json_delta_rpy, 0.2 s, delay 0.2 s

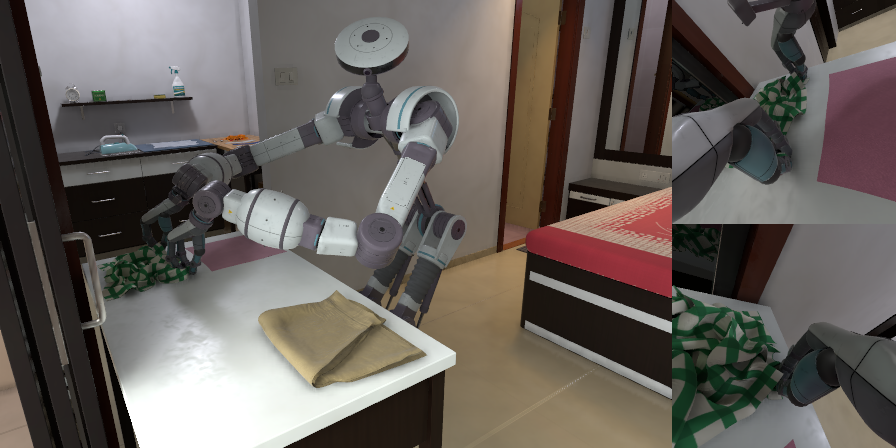R 844 -214 879, 3 -2 -100, 76 -65 3, 0, tips 22 52 151, 29 70 154, 6 70 154. L 818 25 879, 1 -3 -100, -61 80 -3, 0, tips 22 -50 151, 30 -70 153, 6 -70 153. Base. Camera 1135 1309 1394, -51 -80 -30, -84 55 -3

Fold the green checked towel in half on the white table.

{"right": {"position": {"x": -1.2, "y": -0.4, "z": 0.4}, "thumb": {"thumb_x": 0.1, "thumb_y": 1.9, "thumb_z": -0.6}, "index": {"index_x": 0.1, "index_y": -1.2, "index_z": -0.6}}, "left": {"position": {"x": 0.3, "y": -0.2, "z": 0.1}, "thumb": {"thumb_x": -0.2, "thumb_y": -1.3, "thumb_z": -0.4}, "index": {"index_x": -0.2, "index_y": 0.9, "index_z": -0.7}, "middle": {"middle_x": 0.8, "middle_y": 1.1, "middle_z": -0.7}}}
